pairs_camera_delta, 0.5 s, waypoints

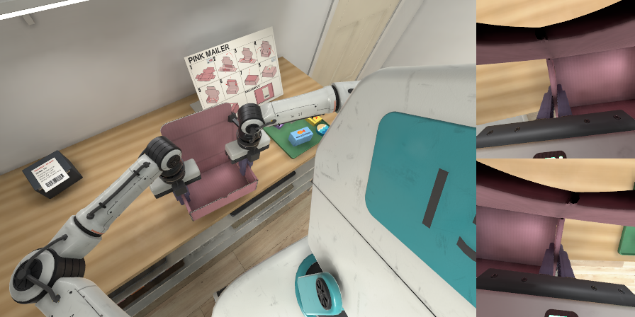R 24 41 775, -3 55 84, 88 -39 29, 9. L -172 130 710, -3 55 84, 88 -39 29, 9. Base. Camera 744, 3 -54 -84

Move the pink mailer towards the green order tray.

R: position x=+0 y=+0 z=+0 rotation rx=+0.1 ry=+0.3 rz=+0.2 grip=-9 | L: position x=+0 y=+0 z=+0 rotation rx=+0.5 ry=+0.0 rz=+0.0 grip=-9 | base forward=+31 left=-3 turn_left=-10.7
